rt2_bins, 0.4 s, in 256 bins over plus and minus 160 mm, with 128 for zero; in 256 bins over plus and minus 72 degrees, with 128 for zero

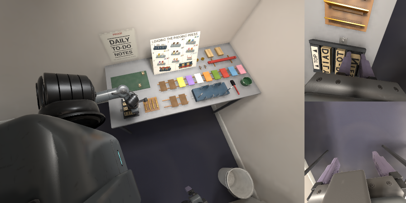R 274 -281 956, 0 0 -100, 0 -100 0, 94. L 176 348 862, 0 0 -100, -19 -98 0, 25. Base. Head 66 69. Camera 183 51 1739, 15 33 -93, 91 -41 0

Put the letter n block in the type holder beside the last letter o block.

0 128 128 128 128 128 128 0 128 128 120 128 128 128 218 128 128 128 128 128
